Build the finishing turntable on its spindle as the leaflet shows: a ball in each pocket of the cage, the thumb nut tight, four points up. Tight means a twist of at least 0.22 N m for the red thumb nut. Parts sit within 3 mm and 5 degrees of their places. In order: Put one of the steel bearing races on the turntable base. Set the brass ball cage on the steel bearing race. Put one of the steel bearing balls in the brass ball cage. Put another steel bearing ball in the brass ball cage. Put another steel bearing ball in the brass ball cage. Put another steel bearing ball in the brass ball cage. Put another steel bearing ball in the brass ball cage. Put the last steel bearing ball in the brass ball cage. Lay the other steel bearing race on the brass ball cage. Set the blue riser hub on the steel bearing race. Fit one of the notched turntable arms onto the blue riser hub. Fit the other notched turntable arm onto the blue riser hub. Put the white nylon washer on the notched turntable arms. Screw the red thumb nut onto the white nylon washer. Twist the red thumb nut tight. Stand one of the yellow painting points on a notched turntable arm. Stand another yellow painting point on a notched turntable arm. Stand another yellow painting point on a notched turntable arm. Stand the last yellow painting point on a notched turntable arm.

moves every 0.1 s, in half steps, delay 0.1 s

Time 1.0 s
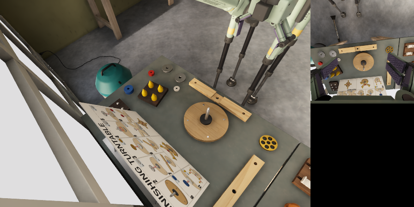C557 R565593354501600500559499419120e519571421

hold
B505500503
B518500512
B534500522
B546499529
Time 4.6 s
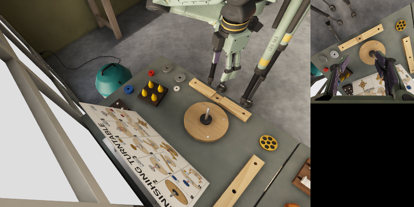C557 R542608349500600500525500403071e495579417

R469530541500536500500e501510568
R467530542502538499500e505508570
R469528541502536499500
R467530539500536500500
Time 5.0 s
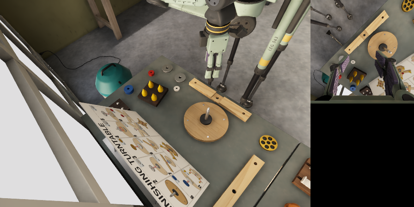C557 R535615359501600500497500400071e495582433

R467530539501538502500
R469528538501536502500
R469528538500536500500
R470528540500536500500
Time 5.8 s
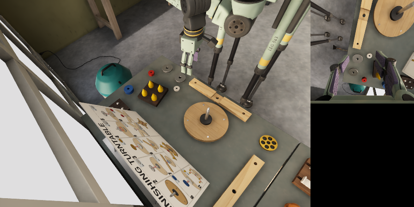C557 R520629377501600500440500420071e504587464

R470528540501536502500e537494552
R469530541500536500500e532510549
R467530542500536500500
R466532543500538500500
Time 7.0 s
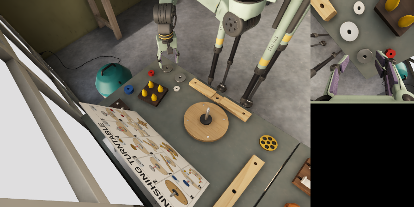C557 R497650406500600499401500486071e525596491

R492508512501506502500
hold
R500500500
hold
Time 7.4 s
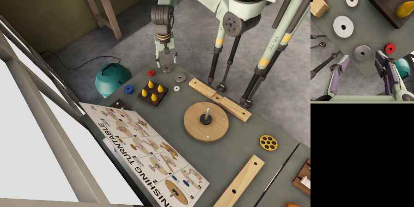C557 R495652408500600500401500490071e527596492

R500502500
R500514500
R500528500
R497534500
R498534501
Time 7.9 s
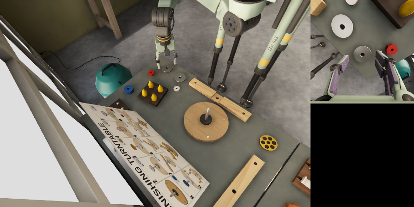C557 R495655408500600500401500490071e527598492

R500528500
R500520500
R500510500
hold
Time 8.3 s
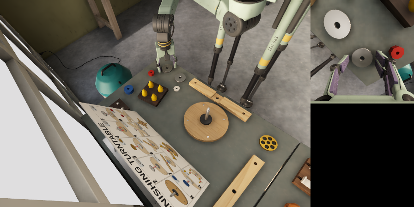C557 R495661408500600500401500490071e526601493

hold
R500500500500500500480
hold
hold
hold
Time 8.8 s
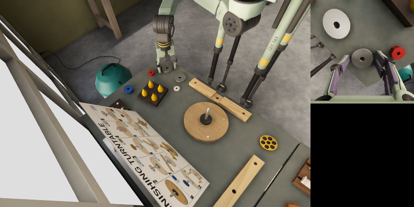C557 R495662408500600500401500490064e526601493

hold
hold
R500496500
R503476495500500500492
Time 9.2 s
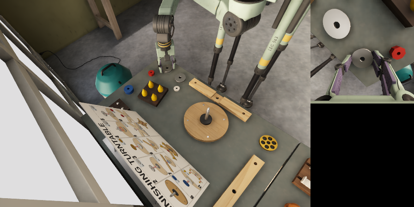C557 R495661408500600500401500490057e526601493

R507454484
R519442456
R530440432
R537446419
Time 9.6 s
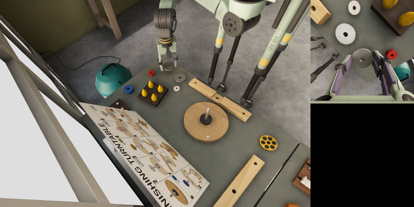C557 R498652402500600500401500490056e524596490

R542452412
R541458410
R539460409
R542464409e448474411
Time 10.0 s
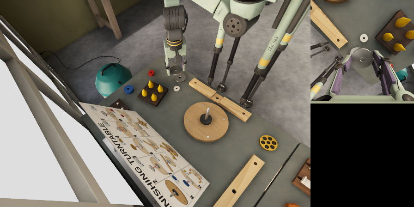C557 R507641382500600501401500490056e512586474

R542464406e446490405
R541466408e455488400
R544468408e456498394
R545470407e465496390
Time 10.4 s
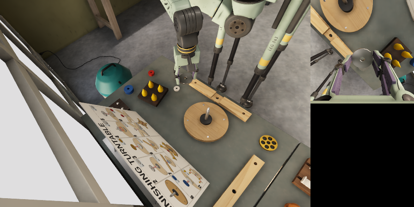C557 R516633362500600501401500490056e501581453

R541474408
R542476406e487488392
R544480405e487504389
R541494410e497504397
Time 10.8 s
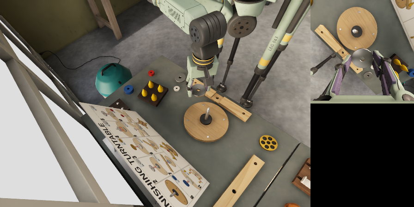C557 R526628341500600501401500490056e496578428

R537506421
R522518451
R509524480
R502518496497500500500
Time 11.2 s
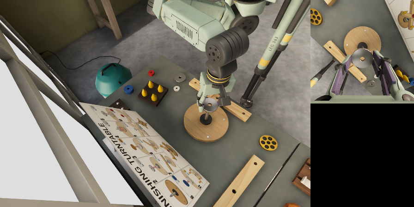C557 R533630327500600501401500490056e496578408

R500508500
hold
R498500501
hold
hold
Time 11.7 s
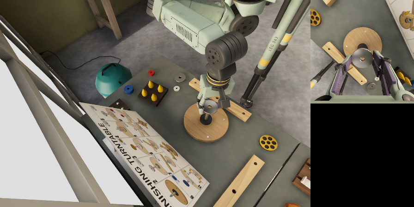C557 R533632327500600500401500490056e496580408

R498514501
R497528500501500502500
R497526500
R500518500
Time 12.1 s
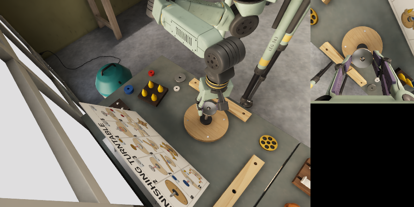C557 R532636327500600501401500490056e495581408

hold
R500502500
hold
hold
R500518500
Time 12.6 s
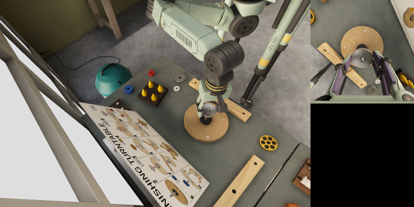C557 R532638327500600501401500490056e495582408

R500540500
R500558500
R500564500
R501550502
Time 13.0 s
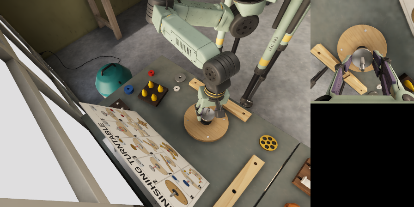C557 R532648327500600501401500490056e494585407

R501532502
R500514500
R500508500500500500510
hold
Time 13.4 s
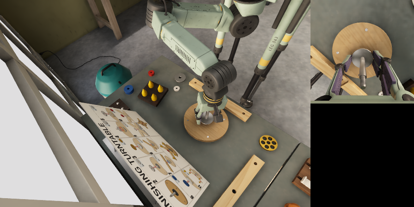C557 R533654327500600501401500490057e493589407

hold
hold
R500496500
R502486496
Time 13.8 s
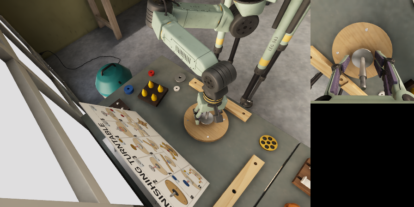C557 R533654327500600501401500490067e493589407

R506474488500500500505
R518470459500502500500
R531474431500504500500
R545480419500504500500
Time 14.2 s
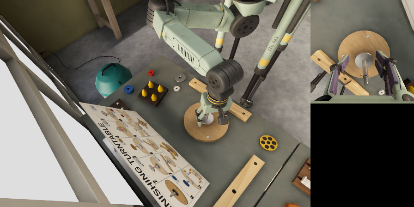C557 R537648318500600501400500491072e496586398

R554482418500506500500
R564488423498506501500
R574492427497506500500
R583498440497506500500
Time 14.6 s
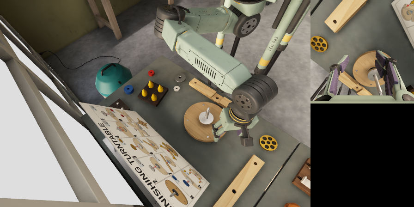C557 R548645303500600501400500495072e502584382

R589504454497506500500
R598510472497506500500
R599516492498506501500
R594520514500504500500
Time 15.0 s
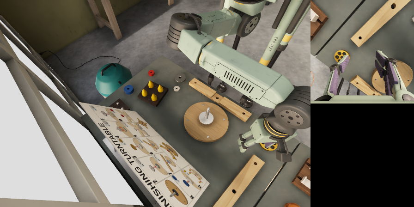C557 R569647294500600501400500500072e512584366

R584522527499504498500
R562520529
R537512524499502498500
R519506513
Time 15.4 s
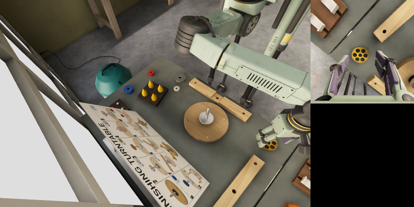C557 R585651300500600500400500502072e518583360

hold
hold
hold
R497514500
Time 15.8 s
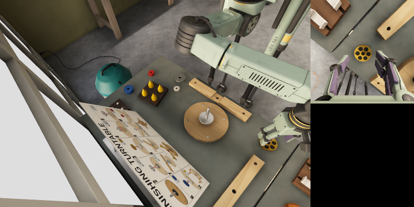C557 R586652301500600500400500503072e519583360

R496528501
R496536501
R498536501
R500528500
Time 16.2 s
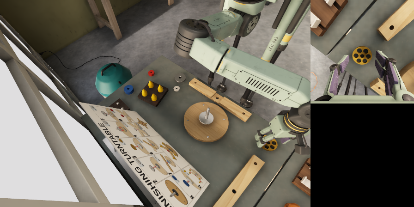C557 R586658301500600500400500503072e518585359

R500518500
R500510500
hold
hold
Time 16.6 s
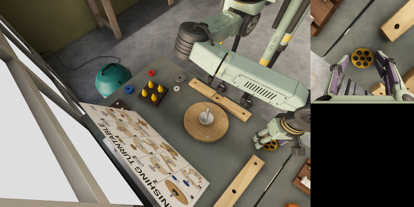C557 R586661301500600500400500503072e518587359

R500500500500500500480
hold
hold
hold
hold
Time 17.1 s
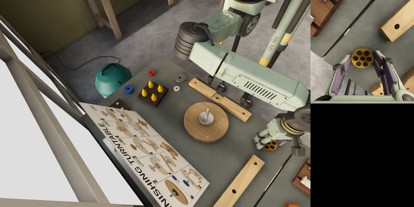C557 R586661301500600500400500503058e518587358

hold
R498496501500500500492
R496476501
R491450505500496500500e493484513
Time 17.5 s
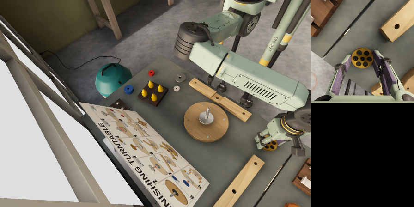C557 R586661301500600500400500503057e518587359

R473430514500492500500e479496525
R454422522500490500500e463502540
R439424529501488502500e461496550
R432432534503486500500
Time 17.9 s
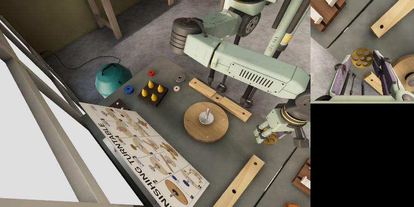C557 R580647304500600499400500498057e513586365

R424440536503486500500
R421448539501486502500
R417456541501484502500
R413462542501484502500
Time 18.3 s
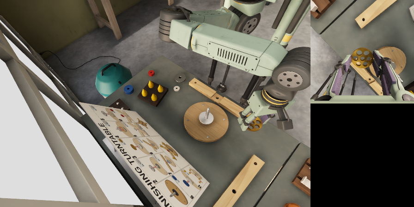C557 R564634311500600500401500487057e504583379

R410472545503486500500e469498576
R408482546503486500500e470500584
R412496543500488500500
R422510537501492502500
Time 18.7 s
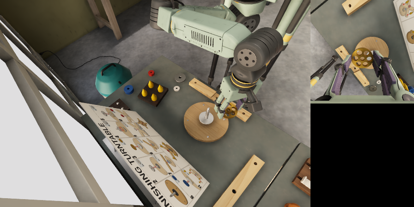C557 R544627321500600500403500476057e497583396

R452520523501494502500
R479522509
R494516502
R498506501
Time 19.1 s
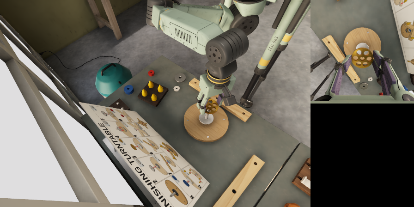C557 R533631327500600500404500471057e493587406

hold
hold
hold
R502514499499500498500
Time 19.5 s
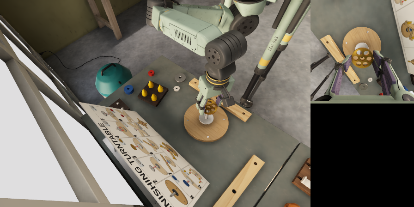C557 R532632327500600500404500471057e493587406

R502528499
R500528500
R501520502
R501510502
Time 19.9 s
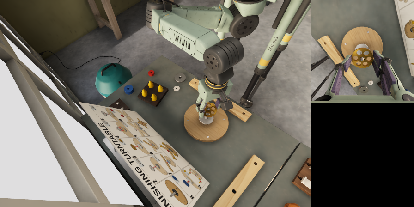C557 R532637327500600500404500471057e492590406

hold
R500500500
R500500500500498500500
hold
hold
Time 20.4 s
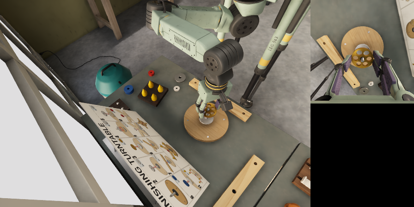C557 R533638327500600499404500470057e492591406

R500516500
R500536500
R500552500
R500558500
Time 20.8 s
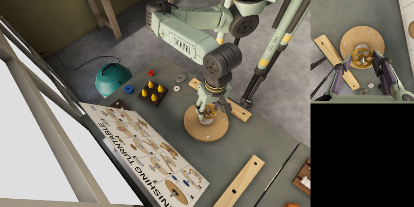C557 R533641327500600500405500470057e492592406

R500546500
R500526500
R501512502
R500506500500500500511
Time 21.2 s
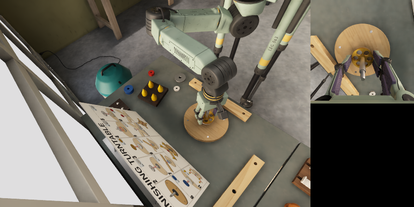C557 R533651327500600500405500470057e491597407

hold
hold
hold
R500498500
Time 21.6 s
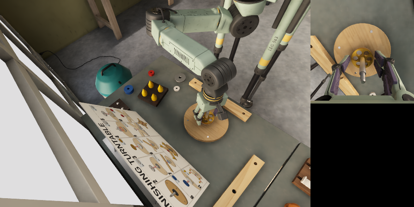C557 R533652327500600500405500470068e491597407

R495486504
R489476512500500500460
R466470535500500500460
R443472559500500500460
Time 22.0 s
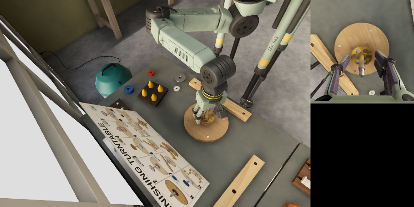C557 R531649328500600499405500470068e491596408

R429474571
R427478572e500514592
R424480575e507508592
R423480573e520476595
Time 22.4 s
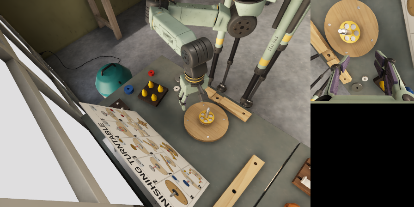C557 R517643342500600498405500470068e490597428

R421480571503502500460e525472588
R420480570503504500500
R418484567502510499500e527484568
R417486562500518500500e532468562
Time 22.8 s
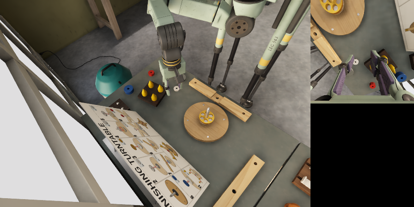C557 R500639358501600499404500472040e495594447

R413486558501524502500e525478544
R409488553501526502500e517492530
R405494541501528502500
R400498529501530502500
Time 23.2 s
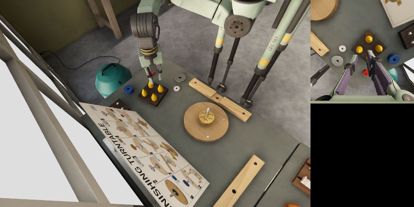C557 R480636371501600499401501488025e500590458

R396504512501534502500
R397510491501534502500
R401518467501534502500
R407522449501532502500
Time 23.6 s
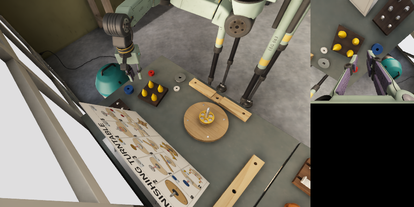C557 R458637374501600499401501512025e498590453

R416526434500530503500
R425530427500528503500
R431530422501526504500
R441528424501522504500
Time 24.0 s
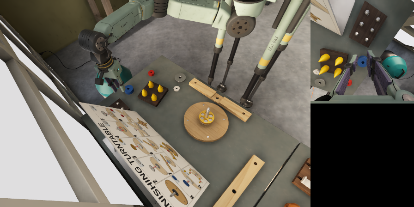C557 R439642362502600500406502535025e491593433

R457522437500516503500
R474516459500510503500
R488506479
R497502490
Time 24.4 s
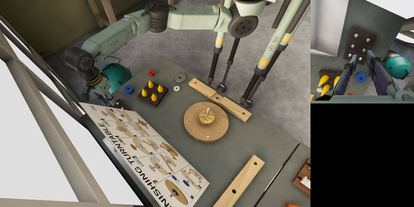C557 R429647350502600500412501547025e490597414

hold
hold
R497514500
R493530501
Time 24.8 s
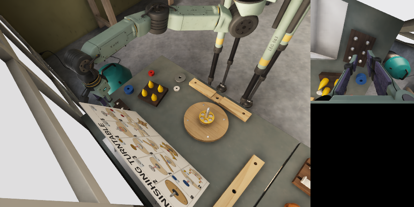C557 R428647349500600500412500547025e490597413

R493538501
R497536500
R500528500
R500520500
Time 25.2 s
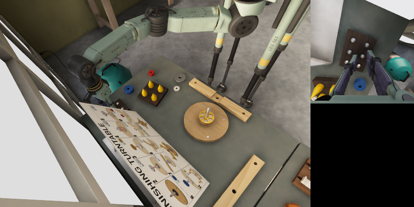C557 R427654349501600500412500547025e489600413

R500512500
hold
hold
R500500500500500500490
R500500500500500500484
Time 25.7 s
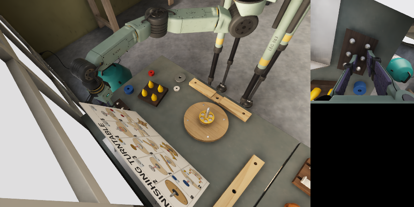C557 R427657349500600500412500547025e489602414

hold
hold
hold
R500500500500500500494
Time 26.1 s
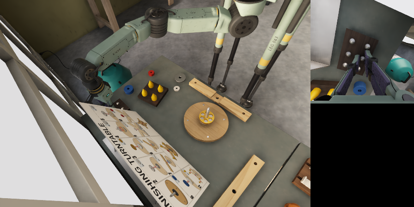C557 R427657349500600500412500547013e489602414

R500496500
R501476502
R507452505
R526434520
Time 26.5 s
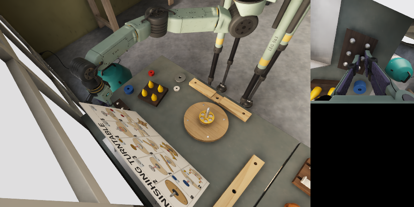C557 R427655349500600500412500547012e489601414

R551428534
R572434535
R586446523
R594456511502498499500
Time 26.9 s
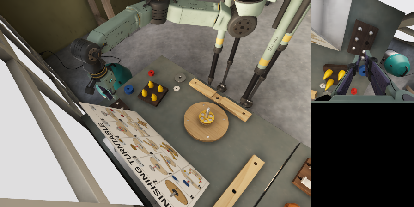C557 R437640354499600499412500547012e491592426

R600462499
R602468489
R604474482
R602480477
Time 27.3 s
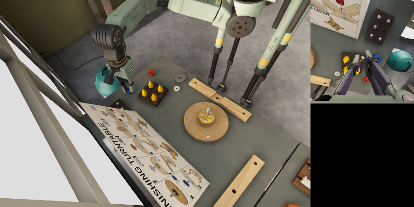C557 R459631355499600500411499546012e494585436

R604482472
R604484470
R604486467
R602490467
